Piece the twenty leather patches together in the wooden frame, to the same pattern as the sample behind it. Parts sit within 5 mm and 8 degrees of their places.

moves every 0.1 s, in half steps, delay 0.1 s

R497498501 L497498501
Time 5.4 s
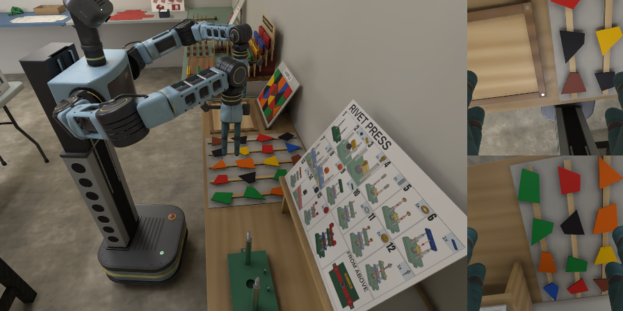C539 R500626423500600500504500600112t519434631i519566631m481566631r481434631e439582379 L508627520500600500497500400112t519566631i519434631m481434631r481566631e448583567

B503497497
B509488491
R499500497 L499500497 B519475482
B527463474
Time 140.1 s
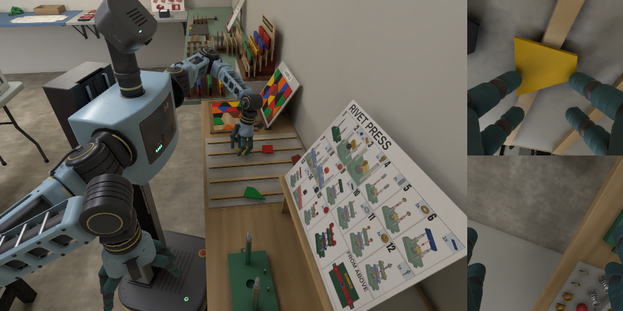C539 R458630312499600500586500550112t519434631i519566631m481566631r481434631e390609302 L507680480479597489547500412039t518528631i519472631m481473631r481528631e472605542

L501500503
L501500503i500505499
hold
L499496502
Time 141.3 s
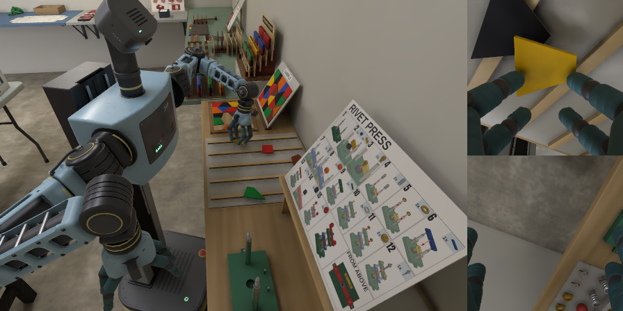C539 R458630312499600500586500550112t519434631i519566631m481566631r481434631e390608302 L506675493484597482574500433035t518526631i519475631m481479630r481521630e453607546

L485500598500384500500e382512480
L488500597502382501500e397506476
L489500598502382501500e407508472
L489500598502382501500e419508471
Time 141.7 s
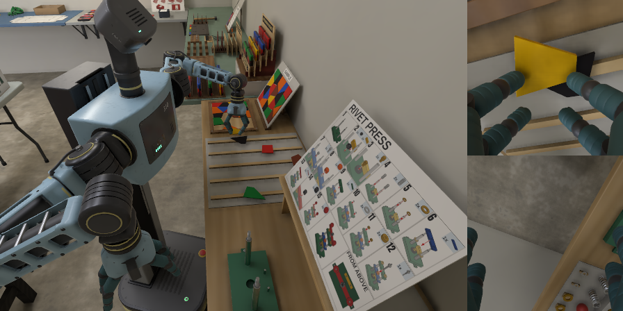C539 R458630312499600500586500550112t519434631i519566631m481566631r481434631e390608302 L504674509499597476600499492035t518526631i519475631m481479630r481521630e432609543

L489500600500384500500e426508469
L488500602500384500500e439508471
L485500607500384500500e447506472
L486500612500382500500e459508475
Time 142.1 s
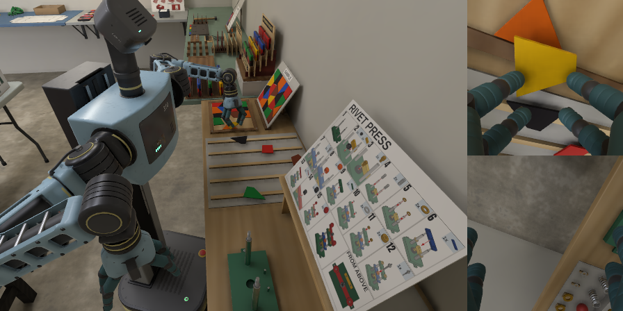C539 R458630312500600500586500550112t519434631i519566631m481566631r481434631e390609302 L502674526514597480583500556035t518526631i519475631m481479630r481521630e419611539

L480502620500382500500e464482482
L477504626502384501500
L473510626502396501500
L477512617502412501500
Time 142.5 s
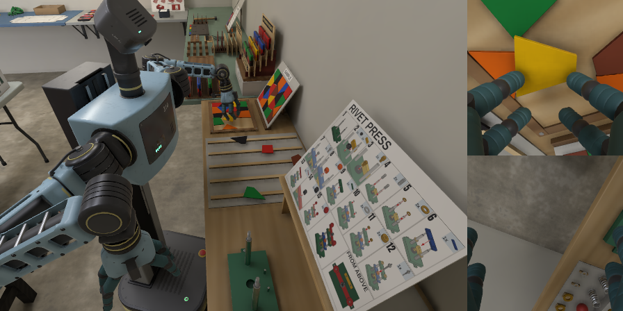C539 R457630312500600500586500550112t519434631i519566631m481566631r481434631e390609302 L499675545523597492531500595035t518526631i519475631m481479630r481521630e413609535

L481520588500440500500
L487524553500466500500
L494520524502484501500
hold
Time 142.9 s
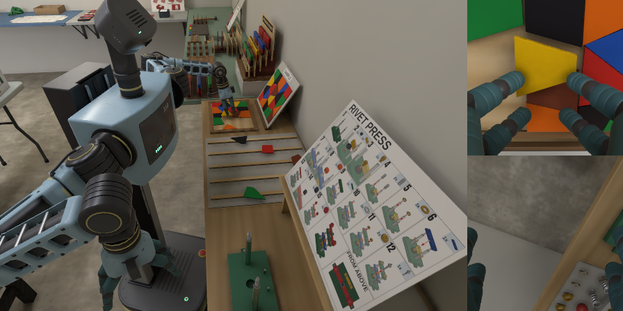C539 R458630312500600500586500550112t519434631i519566631m481566631r481434631e390609302 L496678561524597501491501600035t518526631i519475631m481479630r481521630e413608535

hold
hold
hold
hold
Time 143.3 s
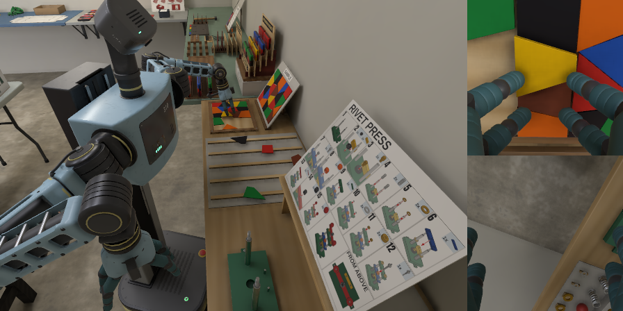C539 R458630312500600500586500550112t519434631i519566631m481566631r481434631e390609302 L496679562524597503488500599035t518526631i519475631m481479630r481521630e413608535

hold
L503500499
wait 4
L501502498
L503504497500502500500
